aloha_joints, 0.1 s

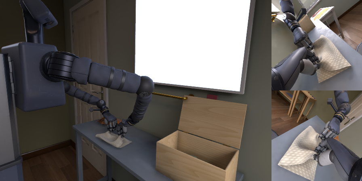R joints 75 36 -122 79 -27 27 84, 494 -112 31, 1 14 -99, 6 99 14, 1, tips 16 43 122, 20 58 125, 4 59 125, -13 54 122, -28 57 109. L joints 60 26 -94 71 117 -40 -74, 501 16 31, -1 -14 -99, 7 99 -14, 0, tips 16 -44 122, 21 -57 125, 4 -52 123, -13 -51 122, -28 -53 109. Torso joints 798. Camera -224 -815 506, 77 62 -15, 63 -77 1
[1.045, 0.450, -1.644, 1.238, 2.041, -0.700, -1.295, 0.00, 0.016, -0.044, 0.122, 0.021, -0.057, 0.125, 0.004, -0.052, 0.123, -0.013, -0.051, 0.122, -0.028, -0.053, 0.109, 1.309, 0.627, -2.123, 1.385, -0.468, 0.465, 1.467, 0.01, 0.016, 0.043, 0.122, 0.020, 0.058, 0.125, 0.004, 0.059, 0.125, -0.013, 0.054, 0.122, -0.028, 0.057, 0.109, 0.798]

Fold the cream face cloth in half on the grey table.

[1.052, 0.440, -1.649, 1.223, 2.036, -0.708, -1.285, 0.00, 0.017, -0.056, 0.117, 0.020, -0.046, 0.122, 0.004, -0.052, 0.123, -0.013, -0.052, 0.122, -0.028, -0.053, 0.109, 1.311, 0.621, -2.125, 1.374, -0.467, 0.472, 1.470, 0.00, 0.017, 0.055, 0.117, 0.020, 0.049, 0.121, 0.005, 0.054, 0.123, -0.013, 0.055, 0.122, -0.027, 0.057, 0.109, 0.798]
